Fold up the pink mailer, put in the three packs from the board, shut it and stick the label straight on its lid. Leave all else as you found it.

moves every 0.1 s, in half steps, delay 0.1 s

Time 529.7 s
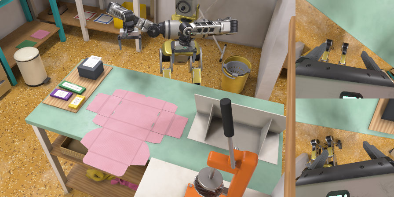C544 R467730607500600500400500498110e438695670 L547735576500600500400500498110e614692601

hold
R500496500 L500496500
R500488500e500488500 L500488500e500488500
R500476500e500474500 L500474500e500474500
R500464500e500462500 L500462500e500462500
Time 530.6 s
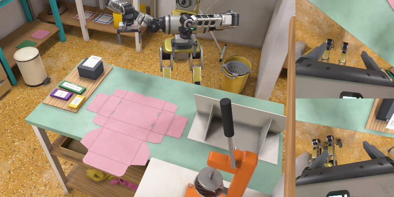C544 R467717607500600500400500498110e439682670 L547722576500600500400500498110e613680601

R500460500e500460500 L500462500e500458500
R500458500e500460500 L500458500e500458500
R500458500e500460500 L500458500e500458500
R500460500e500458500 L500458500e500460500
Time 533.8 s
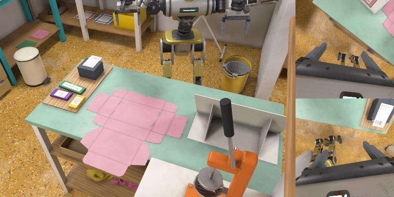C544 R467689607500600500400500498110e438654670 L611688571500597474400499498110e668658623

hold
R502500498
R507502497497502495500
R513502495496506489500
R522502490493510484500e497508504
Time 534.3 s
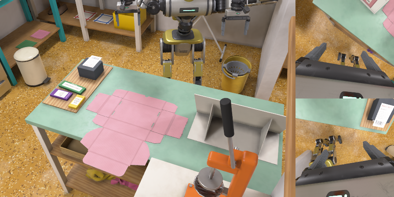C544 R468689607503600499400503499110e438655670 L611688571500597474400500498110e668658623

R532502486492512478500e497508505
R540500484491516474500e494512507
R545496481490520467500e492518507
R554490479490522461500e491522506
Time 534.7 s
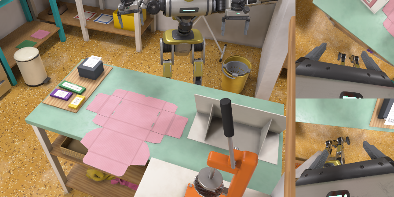C544 R474690604517598493402517507110e437656671 L611688571500597474400500498110e668658623

R560484476491526453500e491524506
R567474473493530447500e489528506
R569462472496532442500e489530504
R572450470499532434500e487534501
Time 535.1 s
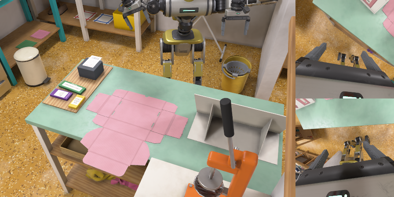C544 R489685598549584480419553526110e434662672 L611688571500597474400500498110e668658623

R570438470505534427500e488536499
R564424468512536423500
R554410468520534416500
R541400468525532411500
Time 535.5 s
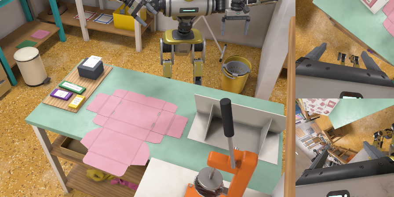C544 R502673593577556468460581544110e433668672 L611688571500597474400500498110e668658623

R529394467532530407500e490540488
R513390466541526404500e490542481
R498392461547520402500e492534478
R483402456554516399500e493534476
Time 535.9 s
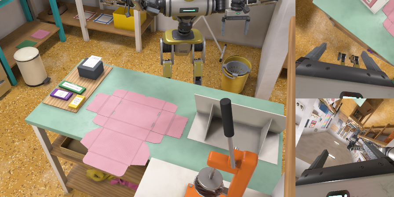C544 R508650586590506456527571565110e430676669 L611688571500597474400500498110e668658623

R469416453561510396500e496530473
R460430447563506397500e496526471
R457454440568502398500e495524464
R458478436572496399500
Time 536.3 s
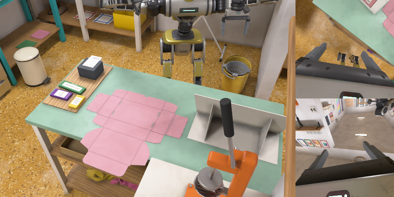C544 R501631574570463439562489578110e429683662 L611688571500597474400500498110e668658623

R463500433576494401500
R473526433577494406500
R485548436580496411500e505506458 Le500502500
R496568442581498417500e504498460
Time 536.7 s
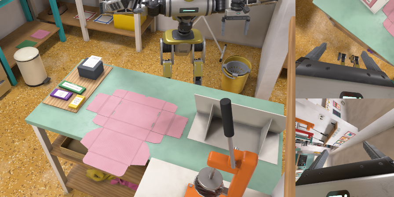C544 R495632561547461421529422556110e430686655 L611688571500597474400500498110e668658623

R508588451589500416500e509496457
R520604465587504426500e511492459
R524608481583508436500e510488461
R529608496581512443500e511486459
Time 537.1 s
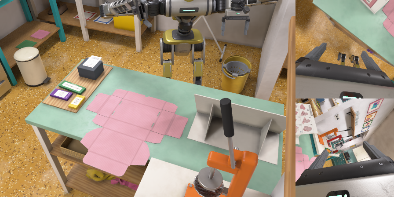C544 R497650551532493406475403499110e431686647 L611688571500597474400500498110e668658623

R531608509582518450500e513478458
R528604520581524456500e518476453
R523594527578530461500e520470455
R518580530574534469500e524466452
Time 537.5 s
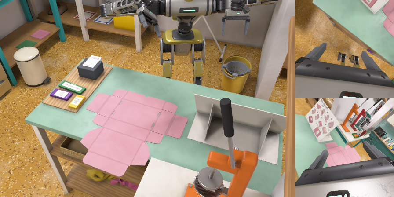C544 R503672553526539412439436454110e434681637 L611688571500597474400500498110e668658623

R516560532567538473500e524464456
R514546532560538478500e527464459
R513532527553540482500e529466459
R511520525546538487500e533464462
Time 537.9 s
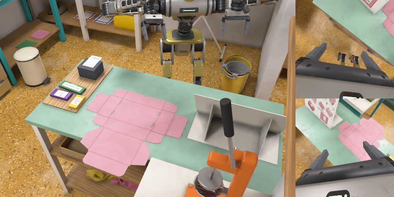C544 R507687560517574435416477452110e439674628 L611688571500597474400500498110e668658623

R512510521539536490500e531466468
R510504520534534493500e530468472
R508500518529532496500e528472475
R509496516523530497500e524474481
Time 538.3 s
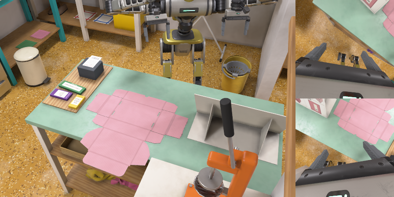C544 R509689565507591459403497476110e447665620 L611688571500597474400500498110e668658623

R507496514519526498500e522478484
R506496511516520499500e519482488
R505496507512516501500
R505496505508512500500
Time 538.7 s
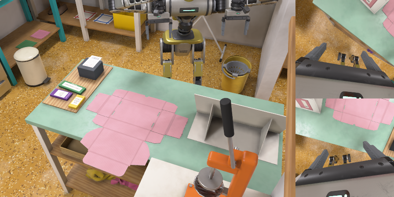C544 R511689568502596471400500493110e451661617 L611688571500597474400500498110e668658623

R503498505506506501500
R502498502502502500500
hold
hold
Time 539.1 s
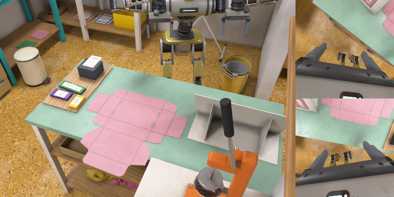C544 R511688569500597474400500498110e453661616 L611688571500597474400500498110e668658623

hold
B500500497
B500500488
B500500476
R498502502 L498500500 B500500465
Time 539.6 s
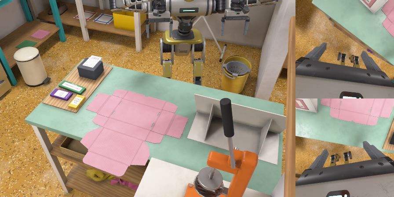C544 R509688570500597474400500500110e450661620 L609688570499597474400500501110e666658619

B500500454
R498500502 L498500500 B500500445
B500500437
L498500500 B500500430
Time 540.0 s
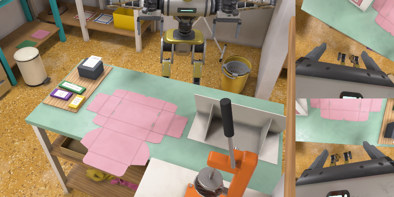C544 R496688577497597474401500512110e445661633 L595688564496597474401500513110e659658608

B500500425
B500500423
B500500422
B500500423
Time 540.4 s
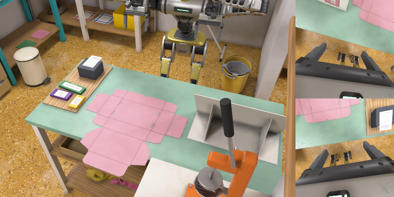C544 R475688593491597475406500534110e438661659 L569688559491597476406500534110e641658587

B500500426
B500500431
R500500500 B500500437
B500500444
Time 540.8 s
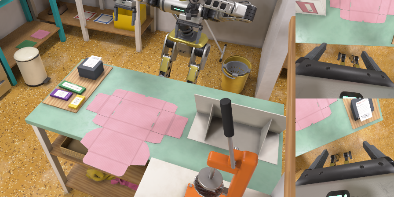C544 R459688614486597478416500554110e437661686 L543688560486597479416500554110e619658571

B500500454
B500500465
R500500498 L502500498 B500500476
B500500487
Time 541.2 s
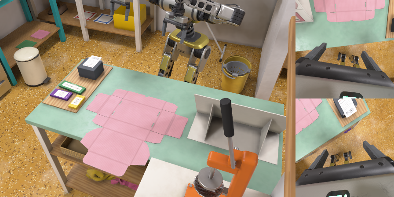C544 R451688629483597480424500565110e440661704 L526688563483597481425500566110e604658564

R503500496 L502500498 B505500497
B517500501
B533500501
B546500500
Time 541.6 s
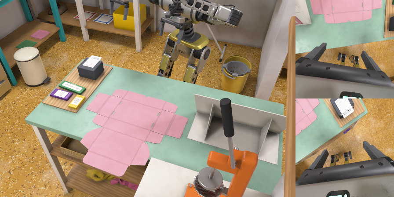C544 R448688628482596480426500567110e436661701 L522687561482596481426500567110e597658558

B553500500
B552500500
B545500500
B533500500
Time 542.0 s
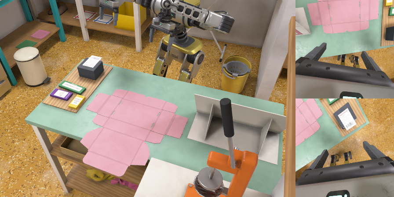C544 R434688613483597481426500567110e424661688 L508688546482597481426500567110e586658545

B516500500
B503500506
R503496505 B498500519
L504498501 B498500537
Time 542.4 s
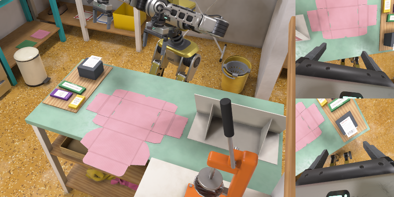C544 R428688605483597481425500566110e418661680 L503688539483597481426500567110e580658538

R499502496 B500500552
L502502498500498500500 B501500561
R502500498 L502500500 B501500565
B500500564
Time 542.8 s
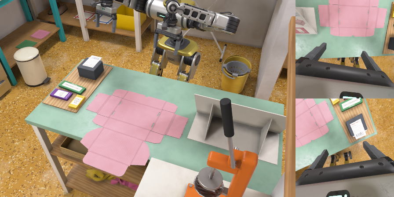C544 R436688591486597478417500555110e415661664 L520688536485597479417500555110e596658546

B500500557
B500500545
B500500530
R498500502 B500500513
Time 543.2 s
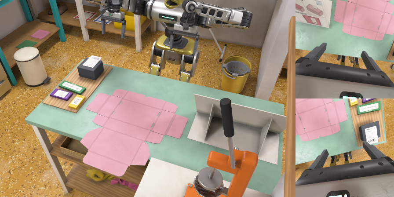C544 R449688574489597476408500540110e415661643 L540688534489597476408500540110e613658558

R497500504 L496500501
hold
hold
L502500498
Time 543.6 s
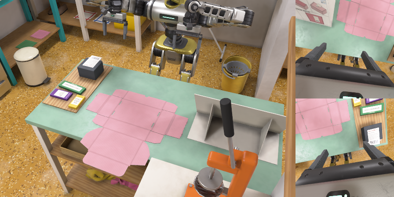C544 R450688573490597476408500538110e415661640 L542688535490597476407500538110e615658559

L502500498500502500500
hold
hold
hold
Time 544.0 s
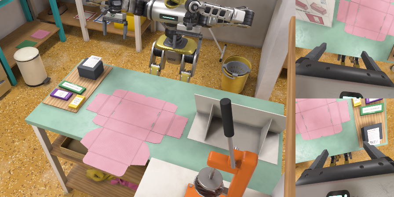C544 R450688573490597476408500538110e415661640 L542688534490597476408500539110e615658559

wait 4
R483532462491500502481 L487528465493500503483
R467564422484500507462 L474558427487500505466
R457582403482500508500 L470574410484500507500
R459578404480500508481 L469570412482500508484
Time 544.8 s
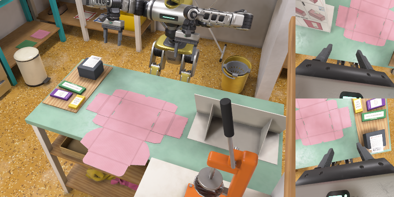C544 R444699559487594468408500538072e415666636 L538698522487594469408500539076e614663556

R460576408480500510500e501532474 L471568416480500508500e487528483
R460576408480500510481e504530470 L469568414480500508483e483528484
R460578406478500508500e507536467 L469568412482500508500e479532481
R460578406478500508481 L469568414482500508483e474538480
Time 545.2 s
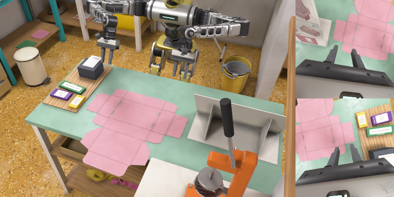C544 R437714542482588456408500539034e415672631 L533711506483589458408500539043e611668553

R459576405480500510500 L471568414482500508500e471536482
R460576406480500510485 L471568414482502508484e469536483
R460576406478500510500 L469568414480502508500
R460576408478500508500 L469568414480500508490
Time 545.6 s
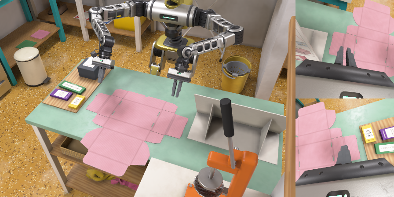C544 R429730522476580444408500539000e418681622 L527726487478582448408500539010e604675549

R460576410482500507500 L469568414482500508500
R463580413486500507500 L471568414482500508500
R472592429491500504500e561554443 L471570416484500507500
R480598451 L474574421489500504500
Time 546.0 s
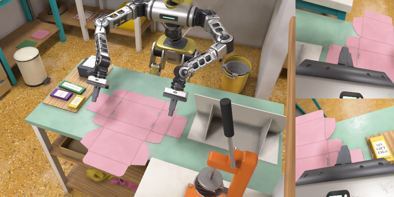C544 R421748503473572436408500539000e427693611 L520741469473574438408500539000e594686546

R487578475 L478584438
R496550491 L484590458498500502500
R498522498 L492572478
L497546493
